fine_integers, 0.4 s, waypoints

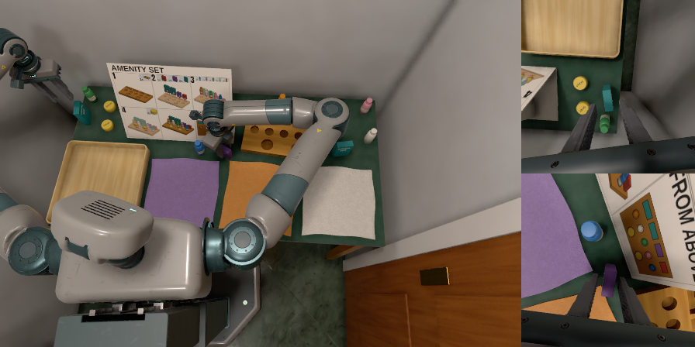R 469 -157 54, 0 0 -100, 83 -56 0, 39. L 634 401 178, 0 0 -100, -11 99 0, 44. Base. Camera -30 -275 1161, 34 -1 -94, -3 -100 0
46900,-15698,5400,27754,14665,-74,3886,63385,40093,17797,-1800,31339,-64,4399,0,0,0

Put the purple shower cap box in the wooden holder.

46935,-15721,4969,27752,14667,-38,3886,63397,40081,17795,-1804,31348,-70,4399,0,0,0
